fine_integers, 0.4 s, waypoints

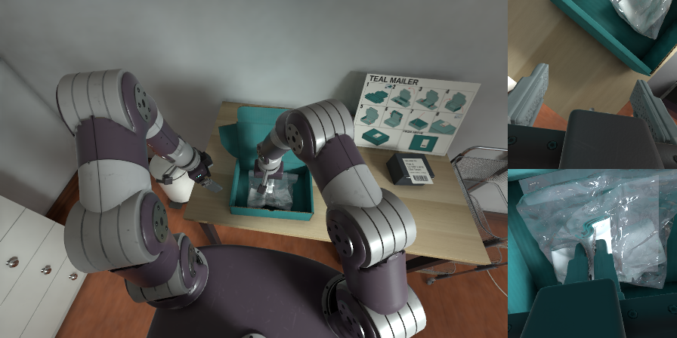R 438 32 815, 12 0 -99, 7 -100 1, 9. L 383 218 886, 20 -32 -92, -84 -54 0, 94. Base. Camera 12 13 1538, 54 9 -84, 17 -99 0
43779,3241,81535,31307,1133,1941,941,38327,21765,88569,25535,-13921,5032,9364,0,0,0

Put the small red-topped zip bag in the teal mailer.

43598,5707,78924,31375,1140,1684,671,38304,21764,88569,25531,-13924,5031,9364,0,-1,0
